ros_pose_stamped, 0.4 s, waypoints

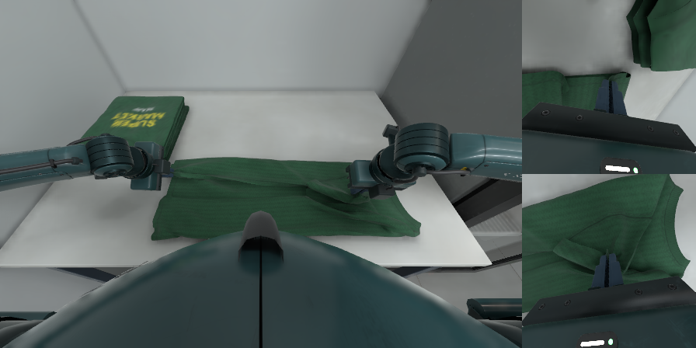R 372 -240 874, 29 -1 -96, -5 -100 0, 4. L 451 265 841, 50 -3 -86, 86 -1 51, 3. Base. Head 0 52. Camera 104 0 1279, 62 0 -79, 0 -100 0
right_pose: {position: {x: 0.3723, y: -0.2398, z: 0.8739}, orientation: {x: 0.989, y: -0.025, z: 0.146, w: 0.003}}
right_gripper: {position: 0.0036}
left_pose: {position: {x: 0.4513, y: 0.2655, z: 0.8413}, orientation: {x: 0.689, y: 0.676, z: 0.177, w: 0.194}}
left_gripper: {position: 0.0034}
base: {forward: 0.0000, left: 0.0000, turn_left: 0.000}
head: {pan: -0.001, tilt: 0.908}

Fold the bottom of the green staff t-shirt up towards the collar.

right_pose: {position: {x: 0.3564, y: -0.2391, z: 0.8724}, orientation: {x: 0.994, y: -0.025, z: 0.104, w: 0.004}}
right_gripper: {position: 0.0260}
left_pose: {position: {x: 0.4503, y: 0.2655, z: 0.8412}, orientation: {x: 0.689, y: 0.676, z: 0.177, w: 0.194}}
left_gripper: {position: 0.0238}
base: {forward: 0.0001, left: -0.0001, turn_left: 0.000}
head: {pan: -0.001, tilt: 0.907}
